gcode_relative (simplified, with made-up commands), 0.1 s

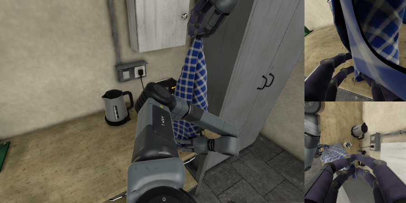R 654 255 634, 27 48 -84, 58 61 54, 0, tips 22 -5 176, 22 7 177, -22 9 177, -22 -10 176. L 601 258 56, 29 81 -50, 82 -49 -31, 0, tips 22 6 177, 22 -13 177, -22 -10 177, -22 8 177. Camera 3 223 748, 78 26 -57, 31 -95 -2

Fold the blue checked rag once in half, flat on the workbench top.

T1 G91 G1 X0.5 Y-1.8 Z-1.0 A-0.3 B0.1 C0.0 S0.0
T2 G91 G1 X-8.0 Y3.4 Z7.7 A-1.0 B1.0 C-1.4 S0.0
